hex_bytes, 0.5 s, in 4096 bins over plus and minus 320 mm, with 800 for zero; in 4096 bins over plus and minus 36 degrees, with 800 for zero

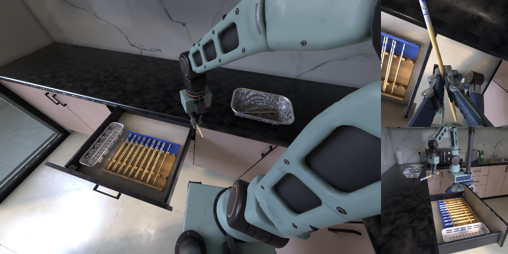R 26 456 346, 5 100 3, 94 -6 34, 4. Base. Camera 1349, 0 81 58, 100 0 0

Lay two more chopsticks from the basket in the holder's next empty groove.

6BC50991D7A87E1BE9FFE800800800
